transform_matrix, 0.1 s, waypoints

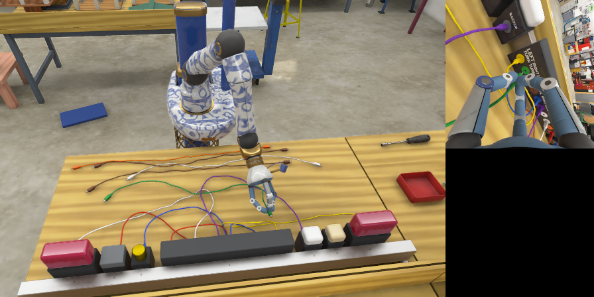R 632 207 97, 85 18 -49, 42 -79 44, 3, tips 0 -13 146, 1 1 140, -11 7 146. Base. Camera 1170 -39 962, -69 10 -72, 12 99 2
matrix: 0.315 0.421 0.851 0.632 0.582 -0.793 0.177 0.207 0.750 0.440 -0.495 0.097; gripper: 0.003; thumb: 0.000 -0.013 0.146; index: 0.001 0.001 0.140; middle: -0.011 0.007 0.146
base: 0.000 0.000 0.000

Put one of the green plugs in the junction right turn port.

matrix: 0.388 0.294 0.874 0.659 0.527 -0.848 0.051 0.194 0.756 0.441 -0.484 0.083; gripper: 0.000; thumb: 0.000 -0.001 0.140; index: -0.002 -0.002 0.138; middle: 0.000 -0.007 0.137
base: 0.000 0.000 -0.001
